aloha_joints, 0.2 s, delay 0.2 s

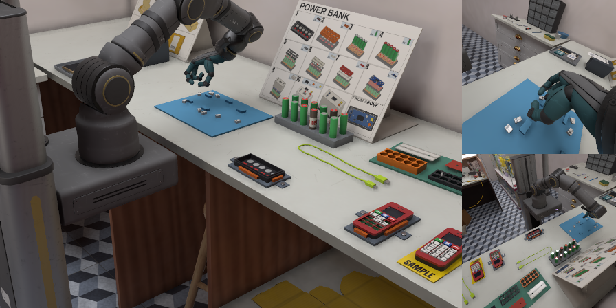R joints -3 50 15 70 26 86 -86, 434 187 67, -46 -11 -88, -23 97 0, 7, tips 15 26 91, 15 54 91, 6 37 62. Torso joints 506. Base. Camera -510 -1117 640, 57 70 -44, 77 -63 0
[-0.047, 0.878, 0.268, 1.228, 0.457, 1.502, -1.505, 0.09, 0.015, 0.026, 0.091, 0.015, 0.054, 0.091, 0.006, 0.037, 0.062, 0.506, 0.000, 0.000, 0.000]

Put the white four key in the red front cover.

[-0.209, 1.150, 0.289, 0.864, 0.384, 1.613, -1.474, 0.09, 0.015, 0.026, 0.091, 0.015, 0.055, 0.092, 0.006, 0.037, 0.062, 0.506, 0.000, 0.000, 0.000]
